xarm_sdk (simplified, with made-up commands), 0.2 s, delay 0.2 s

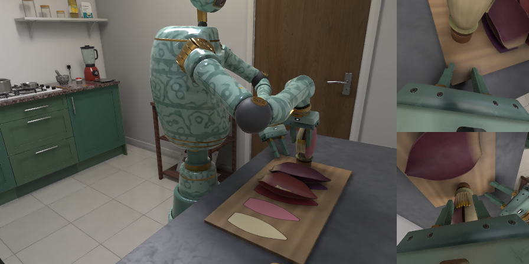R 411 -182 130, 16 22 -96, -82 57 0, 45. L 365 -71 27, 34 -55 -76, -85 -53 0, 40. Base. Camera 177 -1156 512, -14 93 -34, 99 13 -4
right.set_servo_cartesian([411.2, -181.5, 130.1, 180.0, 15.8, -125.0])
right.set_gripper_position(345)
left.set_servo_cartesian([365.1, -70.5, 26.8, 179.9, -40.6, -58.1])
left.set_gripper_position(308)
base.move(0.0, 0.0, 0.0)

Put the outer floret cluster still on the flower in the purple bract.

right.set_servo_cartesian([411.9, -181.6, 130.5, 180.0, 15.8, -125.0])
right.set_gripper_position(262)
left.set_servo_cartesian([364.8, -70.5, 22.5, 179.4, -40.1, -57.7])
